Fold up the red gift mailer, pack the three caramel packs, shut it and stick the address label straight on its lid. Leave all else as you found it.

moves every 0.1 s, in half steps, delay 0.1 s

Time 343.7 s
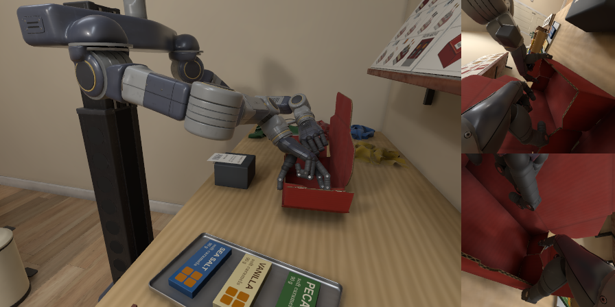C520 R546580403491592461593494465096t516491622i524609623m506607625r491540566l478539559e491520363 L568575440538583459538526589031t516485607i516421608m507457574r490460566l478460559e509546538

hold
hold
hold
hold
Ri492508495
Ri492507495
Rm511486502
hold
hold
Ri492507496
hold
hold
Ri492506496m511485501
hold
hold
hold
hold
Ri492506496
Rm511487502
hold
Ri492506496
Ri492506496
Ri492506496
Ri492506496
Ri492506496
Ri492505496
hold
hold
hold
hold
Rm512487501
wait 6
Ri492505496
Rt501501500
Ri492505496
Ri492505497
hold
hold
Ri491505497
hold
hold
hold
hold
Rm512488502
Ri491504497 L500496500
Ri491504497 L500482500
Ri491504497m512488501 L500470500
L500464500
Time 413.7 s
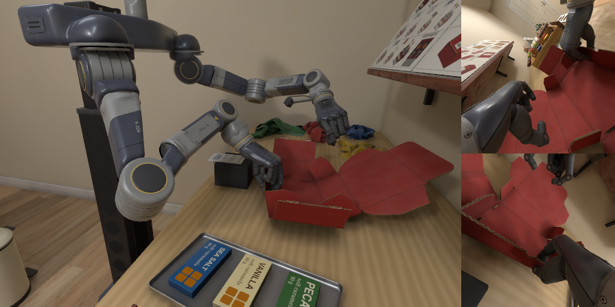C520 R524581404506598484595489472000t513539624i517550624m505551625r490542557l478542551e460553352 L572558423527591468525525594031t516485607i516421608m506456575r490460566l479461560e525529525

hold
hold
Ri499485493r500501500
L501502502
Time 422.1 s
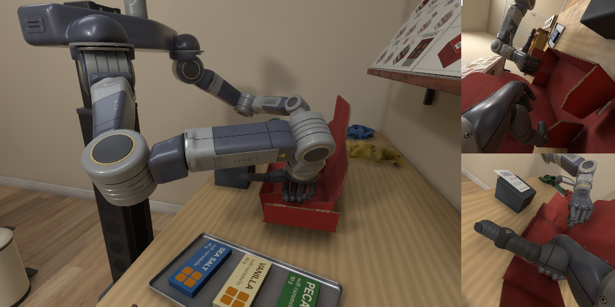C520 R532581380494600502524500597002t623514541i519531585m506533584r491531581l483532573e457537340 L560575424536584460538526589031t516485607i516421608m506456575r490460566l479461560e514544532

R512512497i501501500l502501501
R506510499i501502500 Lt501500500
R503508501
R500510500i500502501r500500498
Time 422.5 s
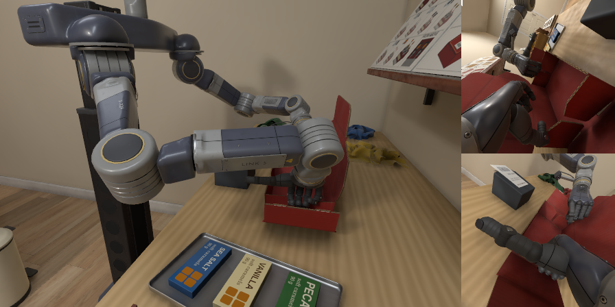C520 R535583379494600502524500597002t623515539i520531585m506533584r491530581l484533573e460537341 L560575424536584460538526589031t516485607i516421608m506456575r490460566l479461560e514544532

R498512501i499501502r500500497
Ri498499502r500501496
Ri498498503r499501496
Ri498497502r499502496 Lt500501500
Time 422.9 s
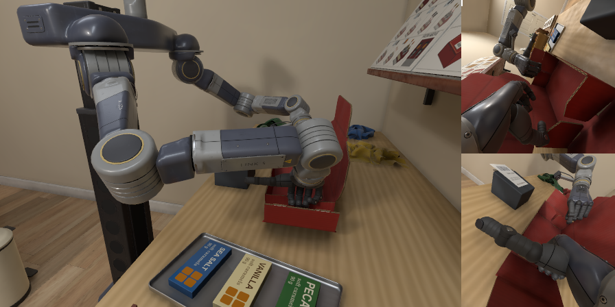C520 R535583380495600502524499597002t623515539i519532586m506533584r491530580l484533572e460538341 L560575424536584460538526589031t516485607i516421608m506456575r490460566l479461560e514544532

Ri499498500r498502497
Ri501500498r498502498
Ri502502498r499501499
Ri503504500r499500499
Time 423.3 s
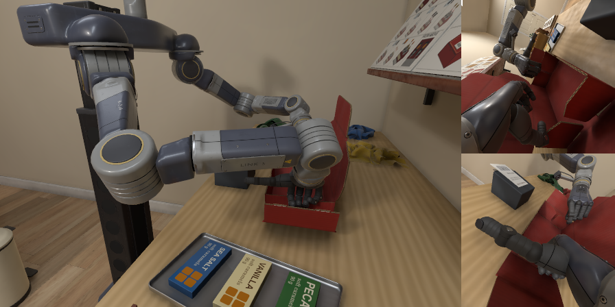C520 R535583380495600502524499597001t623515539i518529586m506533584r491531579l484533572e460538341 L560575424536584460538526589031t516485607i516421608m506456575r490460566l479461560e514544532

R499510498i503506501r500499499
Ri502506501 Lt500499500
Ri500503501r501499499
Ri498499501r501500499
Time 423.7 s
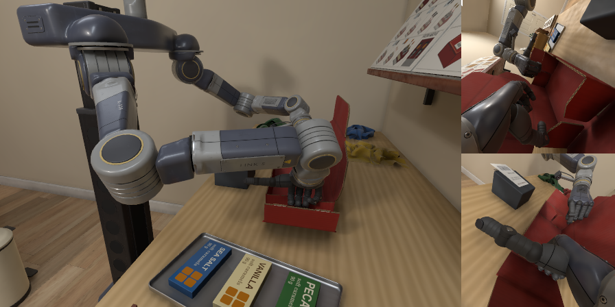C520 R535583379495600502524499597003t623515539i522534585m506533584r491530580l484533572e460538341 L560575424536584460538526589031t516485607i516421608m506456575r490460566l479461560e514545532

Ri497494499r501501499
Ri497494498r500502500
Ri496494498r499504500
Ri496495498r498504501
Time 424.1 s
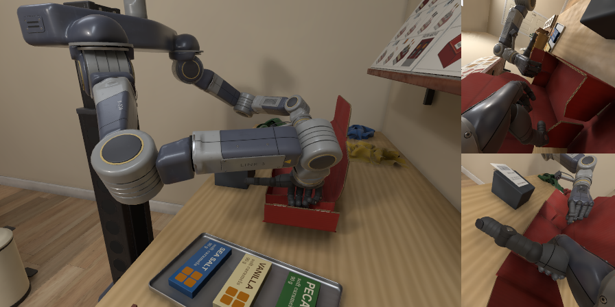C520 R535583380495600502524499597001t623515539i519531585m506533584r492529579l484533572e460538341 L560575424536584460538526589031t516484607i516421608m506456575r490460566l479461560e514545532

Ri498498500r498504502 Lt501501500
Ri502502501
Ri504506502r498502501
Rr499500499
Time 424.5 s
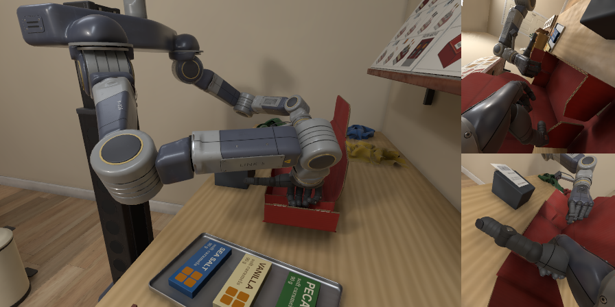C520 R535583379495600502524499597000t623515539i517527584m506533584r491532581l483533573e460538341 L560575424536584460538526589031t516485607i516421608m506456575r490460566l479461560e514545532

Ri503506502r500498498
Ri502506502r501497496
Ri501504501r502497495
Ri499499500r503498495
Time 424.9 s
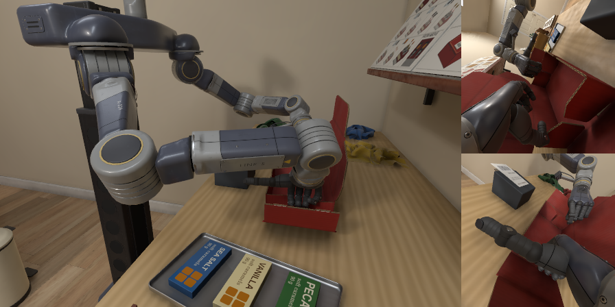C520 R535583379495600502524499597003t623515539i521534586m506533584r490530581l484533572e460538341 L560575424536584460538526589031t516485607i516421608m506456575r490460566l479461560e514545532

R499508498i497494498r502500495
Rr501502497
Ri496494498r498504499
Ri496495498r496506502 Lt500499500
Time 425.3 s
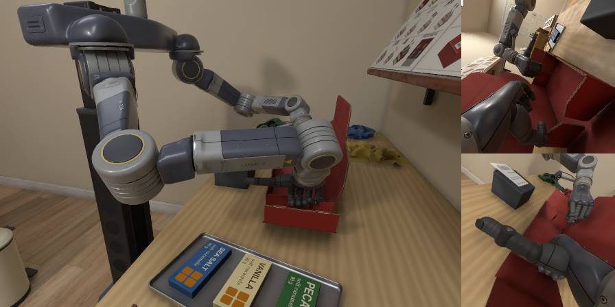C520 R535583380495600502524499597002t623515539i519531585m506533584r493528577l484533571e460538341 L560575424536584460538526589031t516485607i516421608m506456575r490460566l479461560e514545532

Ri498497499r496505503
Ri501500500r497505504
Ri503504501r498503503
Rr499500501
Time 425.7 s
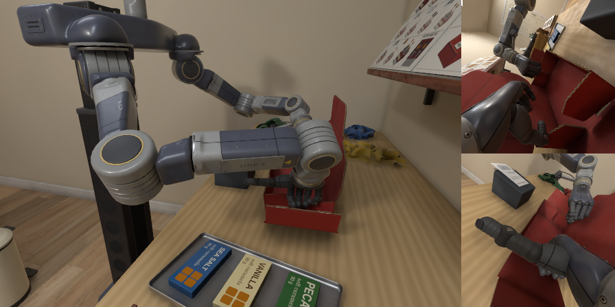C520 R535584379495600502524499597000t623515539i517527584m506533584r490533582l483533573e460538341 L560575424536584460538526589030t516484607i516421608m506456575r490460566l479461560e514545532

Rr501496498 Lt500501500
Rr502495496
Rr503495495
Rr504496494
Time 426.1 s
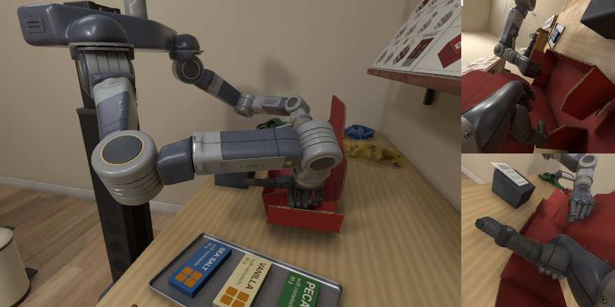C520 R535584379495600502524500597001t623515539i519531585m506533584r490531583l484533573e460538341 L560575424536584459538526589031t516485607i516421608m506456575r490460566l479461560e514545532

Rr504497492
Rr502499493
Rr498501496
Rr496504500
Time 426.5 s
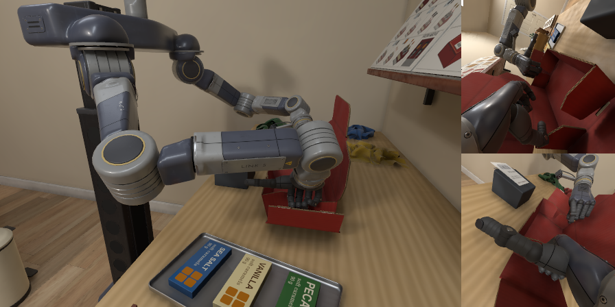C520 R535584379494600502524500597001t623515539i519531585m506533584r495528577l484532572e460538341 L560575424536584459538526589031t516485607i516421608m506456575r490460566l479461560e514545532

Rr496506502
R497496499r496506502
R498490501r497506503
R496484500r497503502
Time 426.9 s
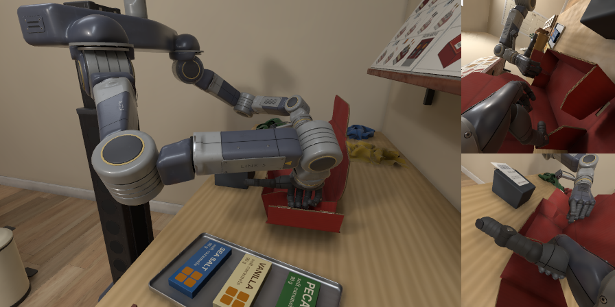C520 R535584379494600502524500597001t623515539i519531585m506533584r491532580l483533573e460538341 L560575424536584460538526589031t516485607i516421608m506456575r490460566l479461560e514545532

R491478501r499499499
R486474504r501496497e495488491 Lt501500500
R482474508r502495497e492490491
R484482509e494494494
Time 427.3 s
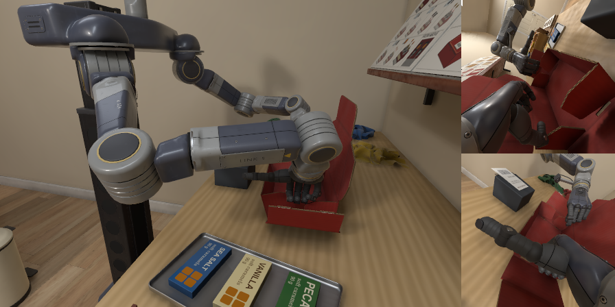C520 R534580379494600501524500597001t623515539i519531585m506533584r489535583l483533574e459536340 L560575424536584460538526589031t515485607i516421608m506456575r490460566l479461560e514544532

Rr501497497 Lt502500500
R498498501
hold
hold
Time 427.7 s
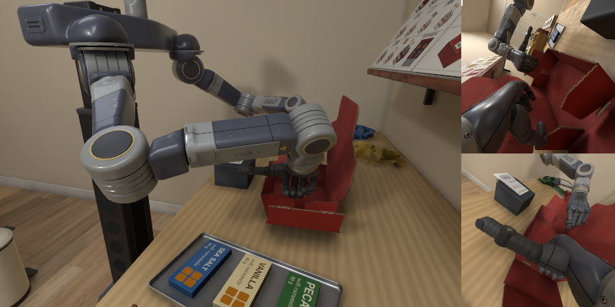C520 R532577380494600501524500597001t623515539i519531585m506533584r491531582l484532573e458535339 L560575424536584460538526589031t515485607i516421608m506456575r490460566l479461560e514544532

R500498504498520501500 Lt502500500
R502500511495544503500 Lt503500500
R500506512494540501500
R499514505497518499500
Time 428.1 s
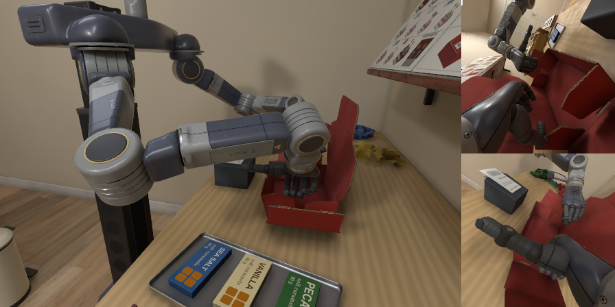C520 R532577381493600501540502592002t623515539i519531585m506533584r491531582l484532573e455537338 L560575424536584460538526589031t515485607i516421608m506456575r490460566l479461560e515544532

R501516502
R502512499 Lt502500500
R504512500
R508514498i501501502
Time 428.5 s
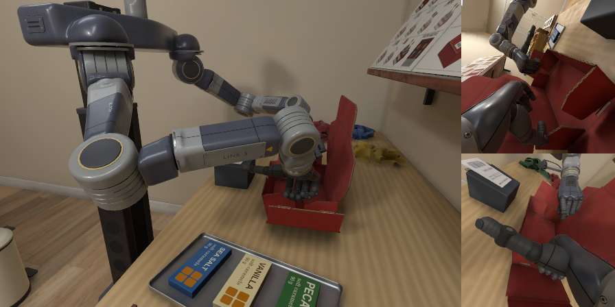C520 R533580382493600500547503588001t623515539i519531584m506533584r491531582l484532573e453538339 L560575424536584460538526589031t516484607i516421608m506456575r490460566l479461560e515544532

R510514497i501502503
R511514498i501502504
R507512500i500502504
R503510501i499501503 Lt501500500
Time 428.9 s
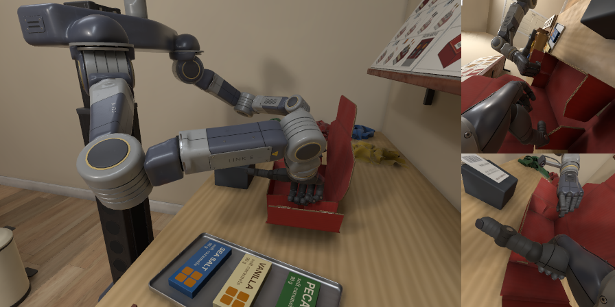C520 R536582381493600500547503588002t623515539i520532586m506533584r491531582l484532573e455539340 L560575424536584460538526589031t516484607i516421608m506456575r490460566l479461560e515544532

R500510500i498500501e504496500
R499512498i498499498r500500497
Ri498498495r499500496
R497510499i499497493r499501496 Lt501501500
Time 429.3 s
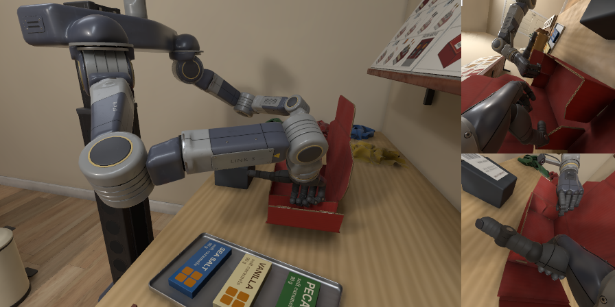C520 R536583381494600500547503588002t623515539i519532588m506533584r491530581l484532572e456538340 L560575424536584460538526589031t516484607i516421608m506456575r490460566l479461560e514544532

Ri501497494
Ri503499497r499502497
Ri503501502r500502497
Ri503504508r500502498
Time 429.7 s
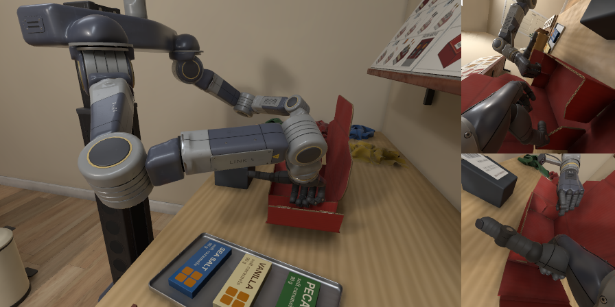C520 R536583381494600500547503588000t623515539i519528580m506533584r491530580l484533571e456538340 L560575424536584460538526589031t517485607i516421608m506456575r490460566l479461560e514545532

Ri501505510r500502498 L500490500t499500500
Ri499506510 L500478500
R500508500i498505507r500501499 L500466500
Ri498501502r499500499 L498456501e515474505
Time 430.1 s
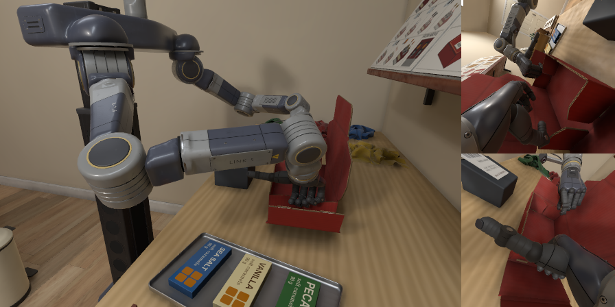C520 R536583381494600500547503588003t623515539i521533590m506533584r491531580l484533571e456539340 L560572424536584460538526589031t516485607i516421608m506456575r490460566l479461560e515544532

Ri497496495r499499500 L489448520508494518500e519452517
Ri497495490r499499500 L478442550518484543500e520434526
Ri498495490 L475442577522486550500e510436533
Ri501495490 L479448595522496545500e501446537
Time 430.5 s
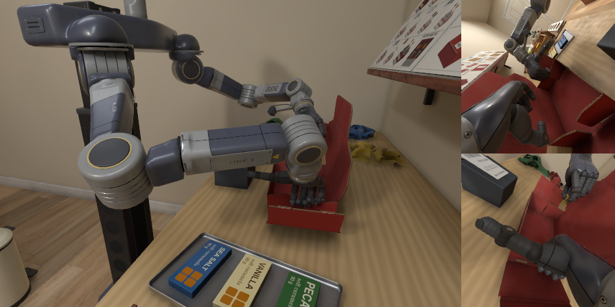C520 R536583381494600500547502588002t623515539i518532588m506533584r491530580l484533572e456539340 L557562429525591467529526592031t516485607i516421608m506456575r490460566l479461560e518534536

Ri503496492r500501498 L489462604518502536500
Ri503499497 L499480602515504526500
Ri502502504r500502498 L504492570512504516500
Ri500503507r500503498 L503496529
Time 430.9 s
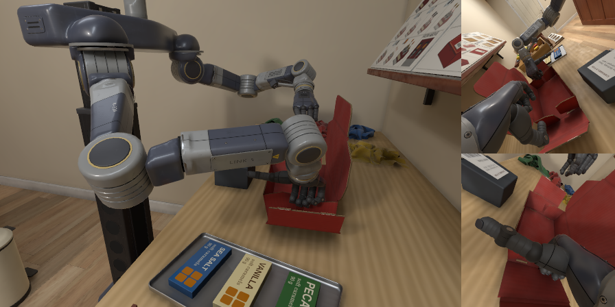C520 R536583381494600500547503588000t623515539i520527577m506533584r491530580l484533572e456539340 L554554452499598481522519596031t516485607i516421608m506456575r490460566l479461560e516526544

Ri499503506 L500500504
hold
hold
Ri500500501r499500498
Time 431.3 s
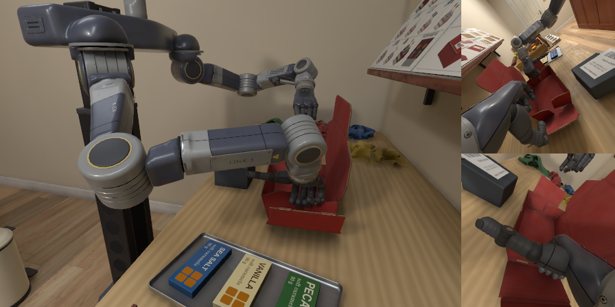C520 R536583381494600500547503588002t623515539i519531584m506533584r491531580l484533572e456539340 L554553455496598483522517596031t516485607i516421608m506456575r490460566l479461560e516525545

Rr499499498
Rr498498499 L502502499
hold
hold
Rr500500498
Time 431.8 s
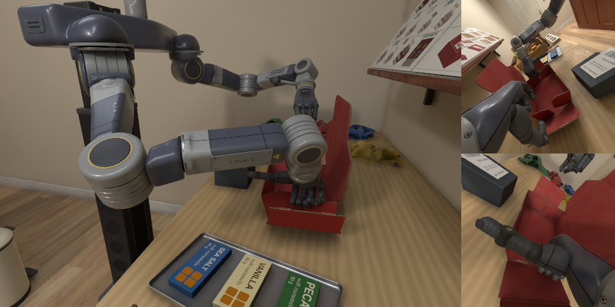C520 R537583381494600500547503588002t623515539i519531585m506533584r490529580l484533572e456539340 L554554455496598483522517596031t516485607i516421608m506456575r490460566l479461560e516525544

Rr501501497
Rr502502497 Li500500501
Rr502503497 Lt501502505i500496507m500500506
Rr502503498 Lt502510513i502487515m499495525
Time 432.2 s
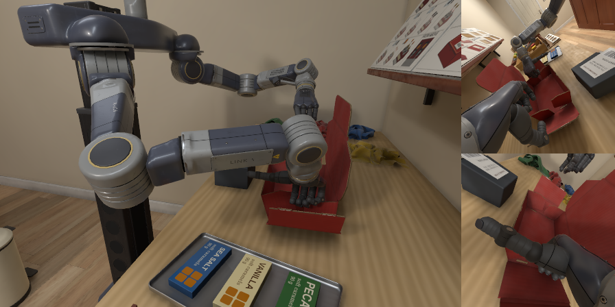C520 R537583381494600500547503588002t623515539i519531585m506533584r492530580l484533572e456539340 L554554455496598483522517596031t516485607i516421608m506456575r490460566l479461560e516525544

Rr500503498 Lt501519516i504478515m499471545
Rr499501500 Lt497523510i507482509m499448542
Rr497500502 Lt498517504m499447525
Rr497498503 Lt500509500i504497500m502463507
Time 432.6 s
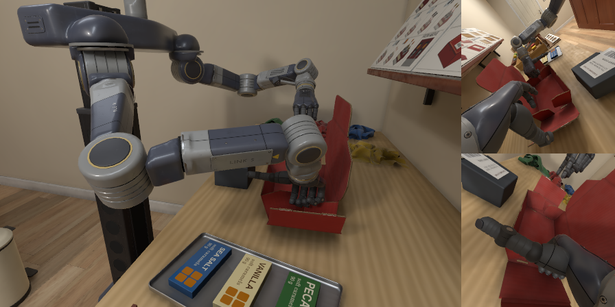C520 R536583381494600500547503588002t623515539i519531585m506533584r493532579l484533572e456539340 L554554455496598483522517596082t516506623i521398625m504421623r490460566l479461560e516525544

Rr498497503 Lt500504500i502496500m502482501
Rr497497502 Lm502492500
Rr498498500
Rr500500497
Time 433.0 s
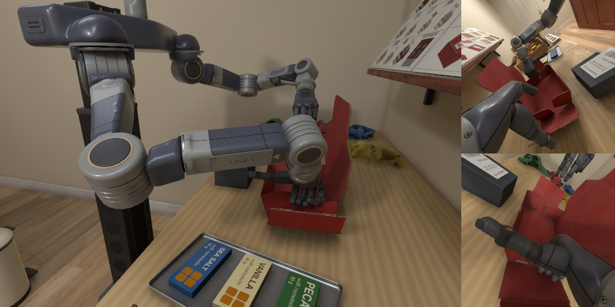C520 R537583381494600500547503588002t623515539i519531585m506533584r489528582l484533573e456539340 L554554455496598483522517596096t515512623i524395624m506394626r490460566l479461560e516525544

Rr502503497
Rr502504499
Rr502505500
Rr502505500
Rr501505500
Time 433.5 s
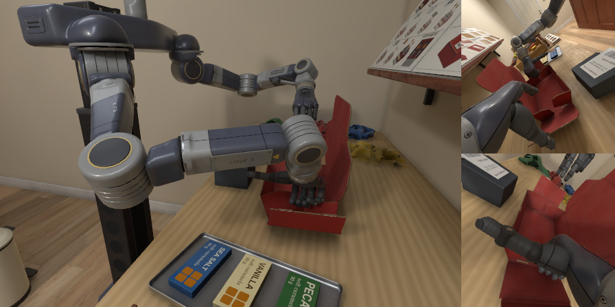C520 R536583381494600500547503588002t623515539i519531585m506533584r492531581l484533572e456539340 L554554455496598483522517596096t515512623i524395625m507393626r490460566l479461560e516525544

Rr500503499
Rr498499500
Rr498496500
Rr498494499
Rr498493498
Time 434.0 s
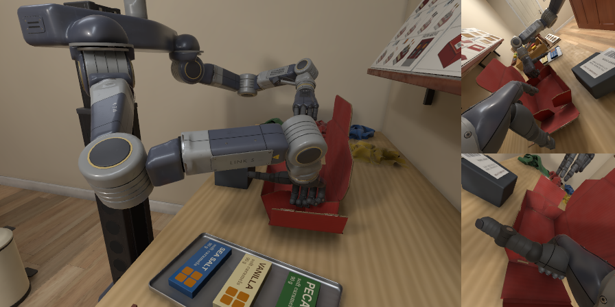C520 R537583381494600500547503588002t623515539i519531585m506533584r492532581l484533573e456539340 L554554455496598483522517596096t515512623i524395625m507393626r490460566l479461560e516525544

Rr497494497
Rr498497496
Rr500502497
Rr502506502
Rr502507502
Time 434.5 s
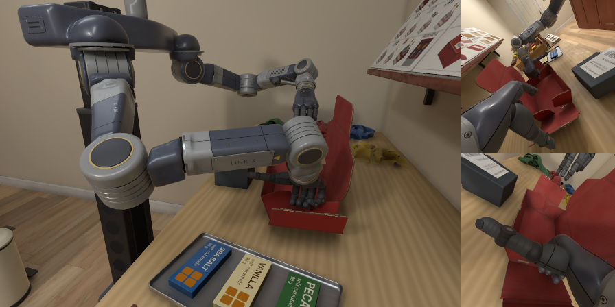C520 R537584381494600500547503588002t623515539i519531585m506533584r489526579l484533572e456539340 L554554455496598483522517596096t515512623i524395625m507393626r490460566l479461560e516525544

Rr502507502
Rr501507502
Rr500505500
Rr499501499
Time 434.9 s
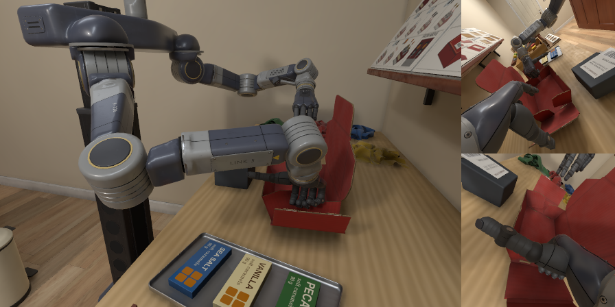C520 R536584381494600500547503588002t623515539i519531585m506533584r492533581l484533573e456539340 L554554455496598483522517596096t515512623i524395625m507393626r490460566l479461560e516525544

Rr498496497
Rr498493498
Rr498493498
Rr498493498
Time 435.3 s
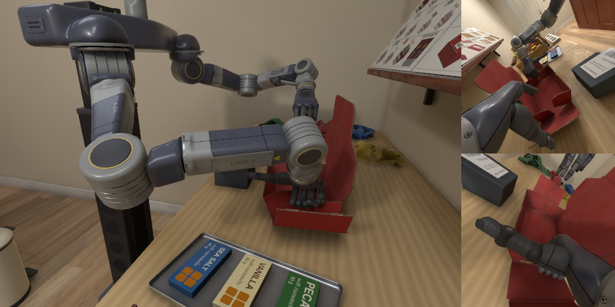C520 R537584381493600500547503588002t623515539i519531585m506533584r491532581l484532573e456539340 L554554455496598483522517596096t515512623i524395625m507393626r490460566l479461560e516525544

Rr498495495
Rr500499495
Rr502503497
Rr502504499
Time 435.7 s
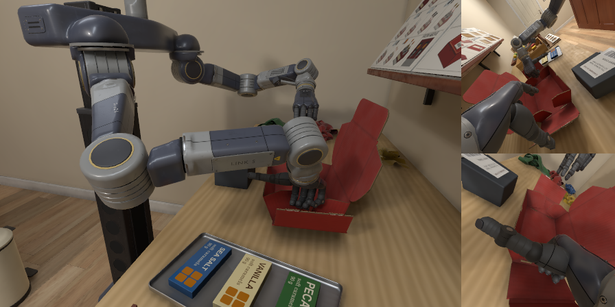C520 R536584381493600500547503588002t623515539i519531585m506533584r489526580l484532572e456539340 L554554455496598483522517596096t515512623i524395625m507393626r490460566l479461560e516525544

Rr501504500
hold
Rr500501500 L499500505t500490502i500505501m500505500
L500502521t500483502i500512501m500512500e495498507
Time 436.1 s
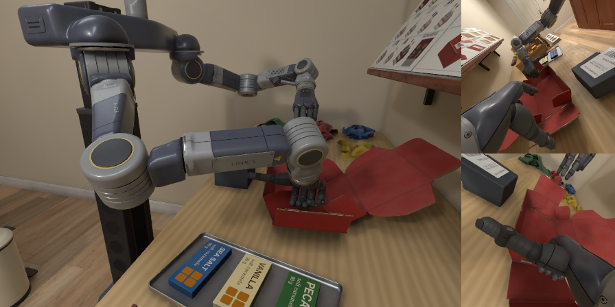C520 R536584381493600500547503588002t623515539i519531585m506533584r491530581l484533573e456539340 L554554455496598483522517596096t515512623i524395625m507393626r490460566l479461560e516525544

L505506536500498500500t500484501i500511500e487500517
L506508543t500489500m500511500e485504518
L505508544t500491500i500507499m500511500e483504519
L506508543i500511500m500512500
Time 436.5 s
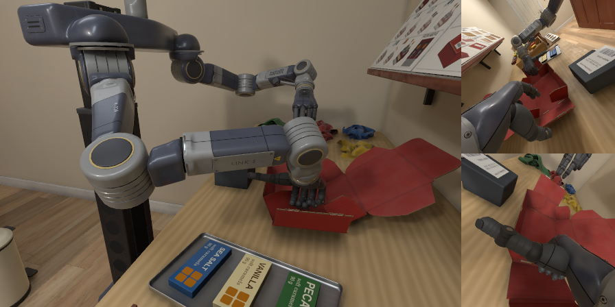C520 R536584381493600500547503588002t623515539i519531585m506533584r491530582l484533573e456539340 L556555462496598483521517596073t515495625i523408626m506406626r490460566l479461560e514525548

L506508543500498500500t500497500i500501500m500500499
L506510543t500488499i500503500m500502499r500500498l500500499
L507514540497500499500t500499500i500503500m500504500r500500499l501500500
L504522535496500500500t500493500i500507500m500507500l500500499
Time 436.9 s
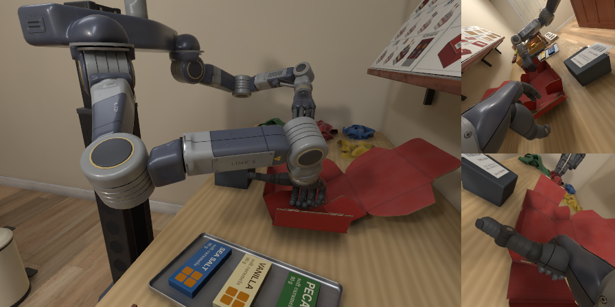C520 R536584381493600500547503588002t623515539i519531585m506533584r491530582l484533573e456539340 L557557471496598483520518596060t515488625i524413626m507412625r490460566l479461560e510527552

L503532529492500502500t501480496i499515499m500515498r500500498l500500498
L502538520490500503500t500497500i500502500m500502500r500500501l500500501e485526502
L501540513489500502500t499507500i500498500l500500501e486528499
L501542509488500503500m500494501e486530496
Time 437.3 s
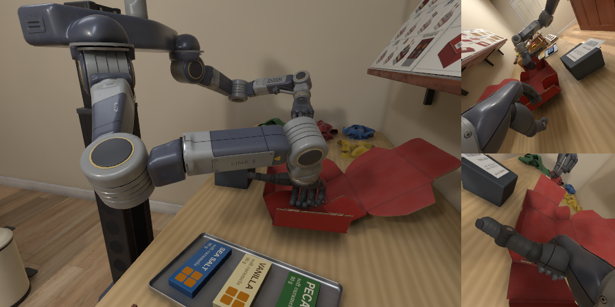C520 R536584381493600500547503588002t623515539i519531585m506533584r491530582l484533573e456539340 L558564478495597477520524595032t516472623i523426625m506425624r490460564l479461558e506532553

L497540499489500502500t500509500
L491526464494500501500
L482508429
L480492419496500500500e516510477
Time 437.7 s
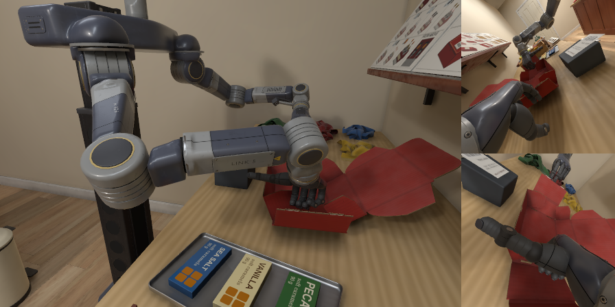C520 R536584381493600500547503588002t623515539i519531585m506533584r491530582l484533573e456539340 L558572475494595469520531593053t515487624i523420625m507419625r490460566l478461560e504539551

L482482421488500503500e514512476
L482486425477500504500e506526471
L482494429471500505500e498538469
L483502436471500505500
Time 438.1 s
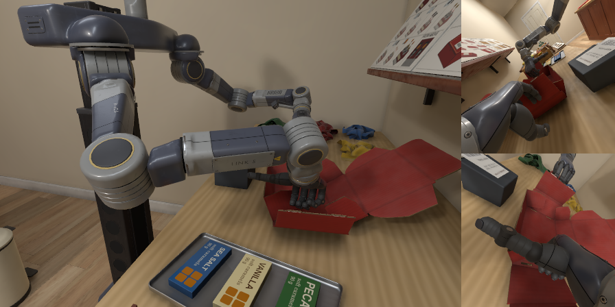C520 R536584381493600500547503588002t623515539i519531585m506533584r491530582l484533573e456539340 L554570457492591460519540589053t515487624i523420625m507419625r490460566l478461560e506543546

L485508439475500505500
L487510445480498505500
L488508451485498502500
L490504462
